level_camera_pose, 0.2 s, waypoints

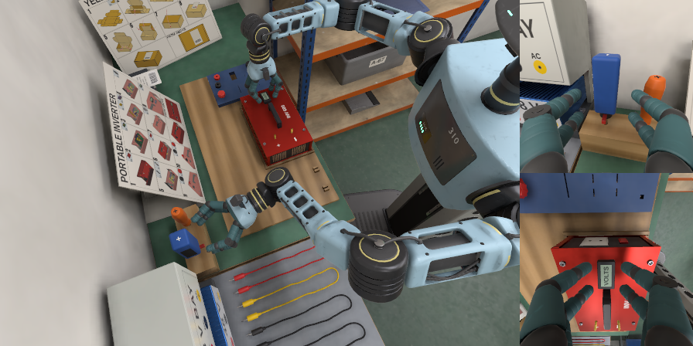R -33 792 673, 6 99 -15, 94 0 35, 38, tips 19 -27 131, 19 27 131, -19 27 131, -19 -27 131. L -177 731 192, -85 16 -50, -51 0 86, 66, tips 18 41 131, 19 -41 131, -19 -41 131, -19 41 131. Base. Camera 896, -6 90 43, 100 6 0
R492698418506599485594500535038t500500500i500500500m500500500r500500500 L456683298415516450449500586066t500500500i500500500m500500500r500500500 B500500500

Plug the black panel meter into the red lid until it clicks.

R491700418506599485594500535038m500501500 Lt500501500
